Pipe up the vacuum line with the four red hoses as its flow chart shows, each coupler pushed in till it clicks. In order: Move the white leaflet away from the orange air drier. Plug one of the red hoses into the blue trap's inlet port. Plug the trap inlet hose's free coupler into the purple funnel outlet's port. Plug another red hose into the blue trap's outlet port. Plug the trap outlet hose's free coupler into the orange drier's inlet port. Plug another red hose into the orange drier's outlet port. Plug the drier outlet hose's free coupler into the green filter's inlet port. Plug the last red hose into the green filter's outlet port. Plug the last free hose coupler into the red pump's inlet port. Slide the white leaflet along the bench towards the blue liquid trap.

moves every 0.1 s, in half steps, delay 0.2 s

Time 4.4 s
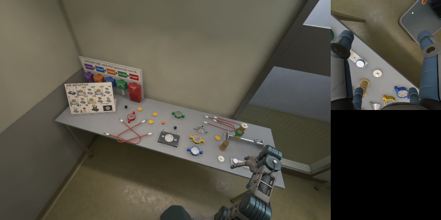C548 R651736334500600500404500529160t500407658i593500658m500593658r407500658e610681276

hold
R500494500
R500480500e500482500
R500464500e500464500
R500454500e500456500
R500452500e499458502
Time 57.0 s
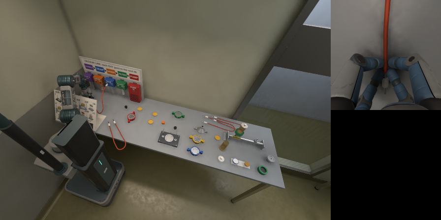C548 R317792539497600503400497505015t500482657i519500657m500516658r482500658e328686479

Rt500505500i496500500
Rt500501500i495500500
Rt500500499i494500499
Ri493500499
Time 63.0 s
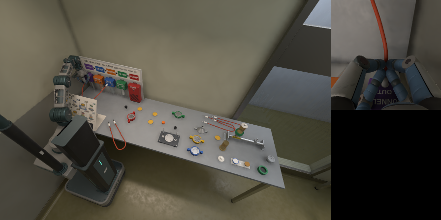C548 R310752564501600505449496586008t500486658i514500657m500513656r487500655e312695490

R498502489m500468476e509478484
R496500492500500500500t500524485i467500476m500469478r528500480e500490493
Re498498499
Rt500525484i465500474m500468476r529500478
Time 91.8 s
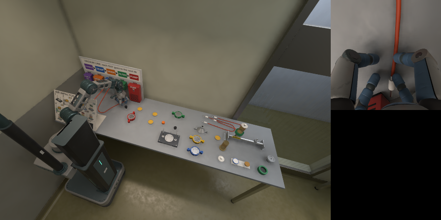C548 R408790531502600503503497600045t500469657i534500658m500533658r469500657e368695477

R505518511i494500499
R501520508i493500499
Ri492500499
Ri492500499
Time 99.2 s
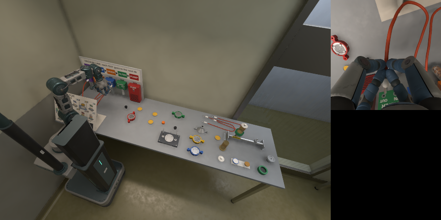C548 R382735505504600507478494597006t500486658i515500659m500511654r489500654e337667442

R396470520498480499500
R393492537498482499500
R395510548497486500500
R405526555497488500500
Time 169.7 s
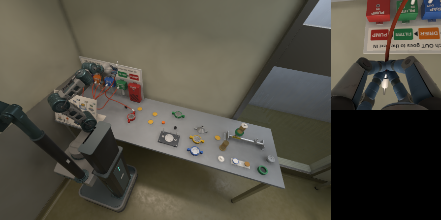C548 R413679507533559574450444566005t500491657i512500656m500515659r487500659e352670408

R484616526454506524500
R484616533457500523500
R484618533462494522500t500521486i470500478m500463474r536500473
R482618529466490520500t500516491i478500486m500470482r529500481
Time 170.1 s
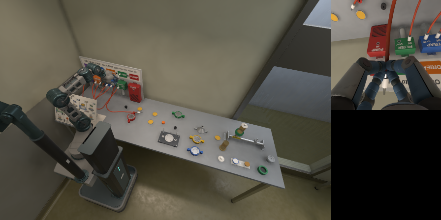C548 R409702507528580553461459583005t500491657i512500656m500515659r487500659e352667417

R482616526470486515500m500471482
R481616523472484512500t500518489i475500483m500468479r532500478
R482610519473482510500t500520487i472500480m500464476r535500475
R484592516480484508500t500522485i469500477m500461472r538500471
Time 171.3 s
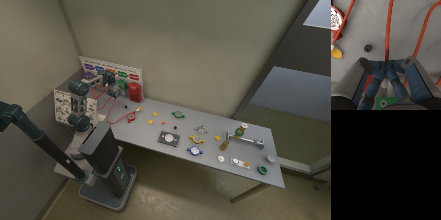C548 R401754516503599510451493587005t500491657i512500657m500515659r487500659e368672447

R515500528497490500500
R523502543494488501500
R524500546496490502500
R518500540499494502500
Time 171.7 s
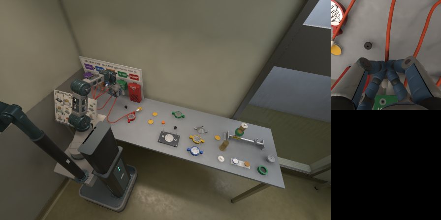C548 R403754520502600509447494584005t500491657i512500657m500515659r487500659e370674450

R512500528
R507498522t500513492i481500489m500474485r525500484
R505496521t500516491i478500486m500471482r529500482
R504496515t500515491i479500487m500471483r528500482
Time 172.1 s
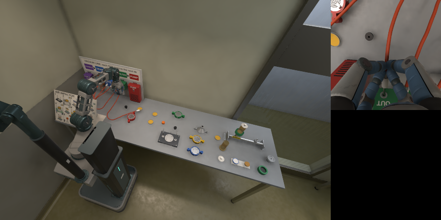C548 R406754527501600507444495582005t500491657i512500657m500515659r487500659e376679458

R503498507t500511494i485500491m500478488r522500487
R501498506501500498500t500513492i481500489m500474485r525500484
Rt500516491i478500486m500471482r529500482
Rt500518489i475500483m500467479r532500478
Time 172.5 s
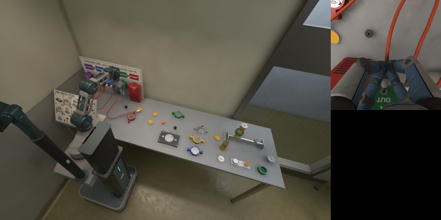C548 R407753530501600507444495583005t500491657i512500657m500515659r487500659e377681460

Rt500520487i472500480m500464476r535500475
R505498511t500523484i467500476m500460471r539500470
R507496525
R512496535
R514498539
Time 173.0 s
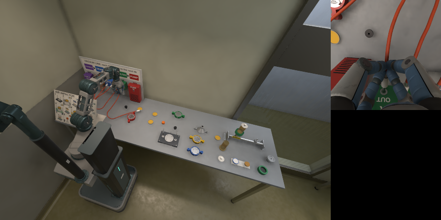C548 R407753530501600507444495583005t500491657i512500656m500515659r487500659e377681461

R513498541
R513500544
R510500531
R510500531
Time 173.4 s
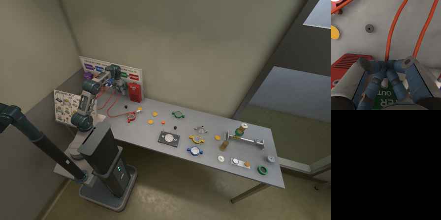C548 R408752535501600506444496583004t500491657i512500657m500515659r487500659e380685466

R507502525
R505502511t500520487i472500480m500464476r535500475
R500502500t500517490i477500485m500469481r530500480
R498502489t500514492i480500488m500473484r527500483
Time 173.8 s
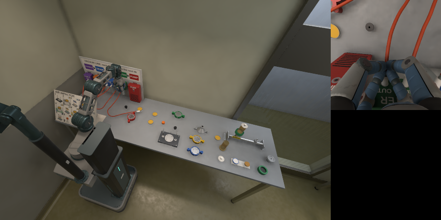C548 R409752536500600505443496582004t500491657i512500657m500515659r487500659e381687467

R496502485t500515491i479500487m500472483r528500482
Rt500516491i478500486m500471482r529500481
R497500490t500516490i477500485m500469481r530500480
Rt500517489i476500484m500468480r531500479
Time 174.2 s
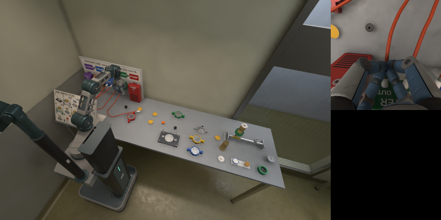C548 R408752534501600508444494582005t500491657i512500656m500515659r487500659e379683463

Rt500518489i475500483m500467479r532500478
R499500494t500516490i477500485m500470481r529500480
R500500497t500503495i491500492m500485489r514500489
R501498498t500487499i509500499m500505496r494500496
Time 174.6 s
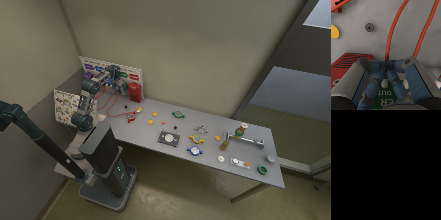C548 R408752534502600508444494582005t500491657i512500656m500515659r487500659e378683463

R500496497t500481501i516500501m500513499r485500498
R497488493t500479503i519500503m500515500r484500499
R495482489t500489502i514500503m500512501
R495474487i505500501m500505500r495500500
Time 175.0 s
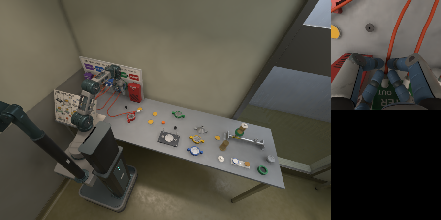C548 R408752534501600507444495583025t500478656i521500656m500521657r479500657e379683463

R495466482t500501500r499500501
R506474470497510500500i499500500m500499500
R530508450492530504500
R555534436488550506500
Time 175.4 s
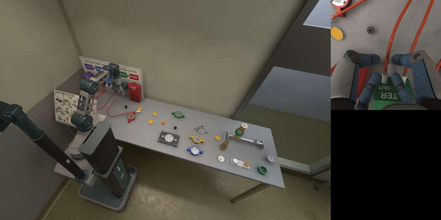C548 R407746531501600507444495583039t500471657i529500657m500529657r471500657e378681460

R575542428486562510500
R583546427488568511500
R586554426488568511500
R581562430488568511500
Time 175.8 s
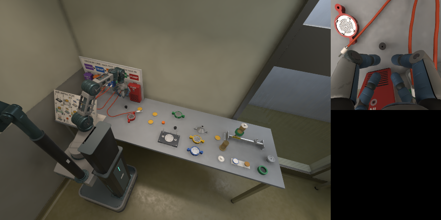C548 R420753517497600499480501598038t500472657i529500657m500529657r471500658e382680457

R573572434489566512500
R563574442491558513500
R549566454493546510500
R532546471495532507500
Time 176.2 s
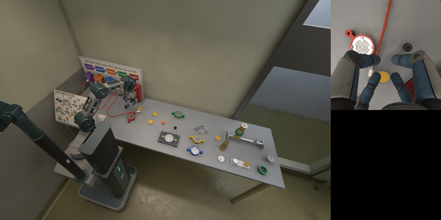C548 R435765504488599494524508597038t500472657i529500657m500529657r471500658e397684455

R512522486
hold
hold
hold
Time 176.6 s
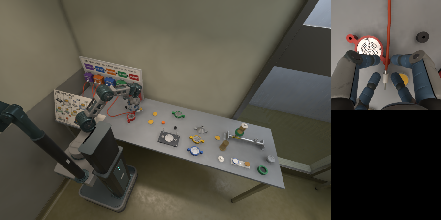C548 R443775497481598494546514588038t500472657i529500657m500529657r471500658e406689454

R505520503499504504500t500505500i495500500m500495500r506500500
R508540506499508509500
R511546505499508509500t500505500i495500500r506500500
R508542503499506504500t500504500i495500500m500495500r504500500
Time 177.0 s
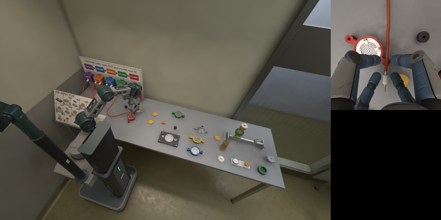C548 R443778497479598494548516587034t500474657i527500658m500527657r473500658e407690454

R503532502500502503500t500509496i486500494m500486494r515500493
R500522500t500502500i498500500m500497500r502500500
R500510500t500509496i486500493m500486493r515500493
Rt500497502i505500503m500505503r494500503
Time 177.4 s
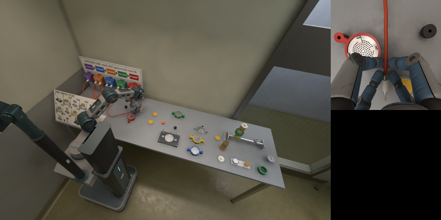C548 R444786498475597494550518585017t500482656i518500655m500518655r483500655e413696456

Rm500506504
Ri509500504m500507503r492500503
R500502500i505500502m500506503r493500503
Ri502500500m500501500r498500500
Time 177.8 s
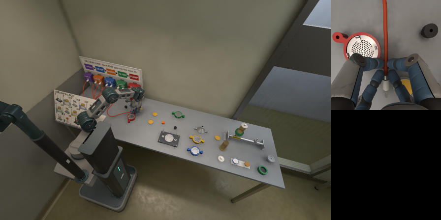C548 R444787498475597494550518585020t500480657i519500657m500519657r481500657e413696456

Rr501500500
Rt500499501i499500500m500498499r502500499
Rt500503500i495500500m500494499r506500499
Rt500504500
Rt500501499i499500499m500498499r502500499
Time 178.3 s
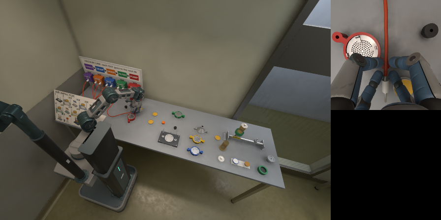C548 R444787498475597494550518585023t500480657i522500657m500522658r478500658e413696456

Rt500505498i494500497m500493497r507500497
Rt500509496i488500494m500487494r513500494
R502498501t500512495i483500491m500482491r518500491
R504496501
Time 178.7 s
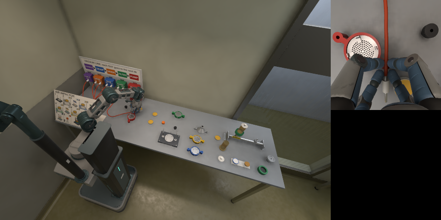C548 R444787498475597494550518585016t500483657i518500657m500518657r482500657e413696456

R512496501
R516498502
R520500502
R522500501
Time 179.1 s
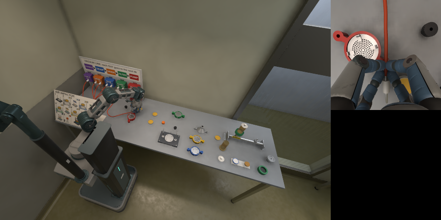C548 R446786498475597494550518585010t500487655i512500654m500516656r484500656e414697456

R519502501
R513504502
hold
hold
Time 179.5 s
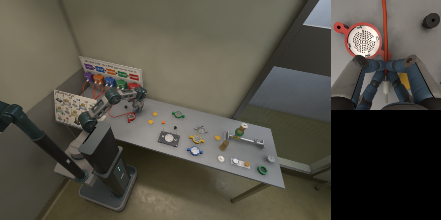C548 R450786499475597494550518585010t500487655i512500654m500516656r484500656e418699456

R500500500
hold
hold
Ri488500494
Rt500506496i490500494m500485492r515500492
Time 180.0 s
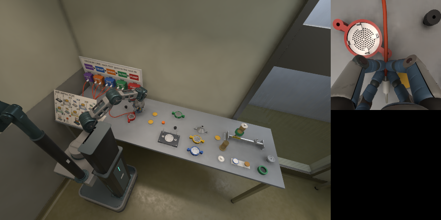C548 R451787499475597494550518585010t500487655i512500654m500516656r484500656e419700456

Rt500500499i497500498m500493496r507500496
Rt500493502i507500502m500503500r497500500
Rt500490503i511500503m500507501r493500501
Rt500488503i513500504m500508501r492500501
Rt500493501m500507501
Rt500498500i504500501m500503500r498500500
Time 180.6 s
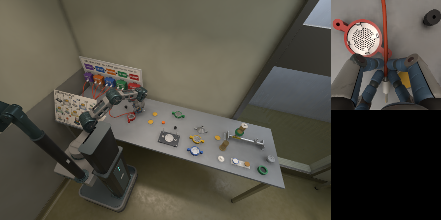C548 R451787499475597494550518585018t500482656i516500655m500519657r481500657e419700456

Ri501500500
R499502502501500496500t500501500i499500500m500499500r501500500
R499504502503500485500
R499506502506498475500
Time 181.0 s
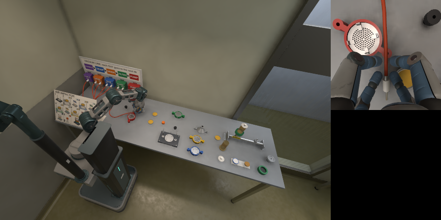C548 R451787499475597494550518585030t500476657i524500658m500524657r476500657e419700456

R500508500506496470500
R501508498504496476500
hold
R501500498499500494500
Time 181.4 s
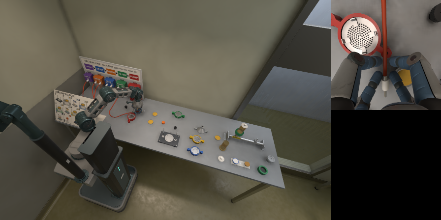C548 R451788500490599498550507586028t500476657i524500658m500524658r477500657e408695457

hold
R500500500
R500498500t500505500i494500500m500495500r504500500
R500496500
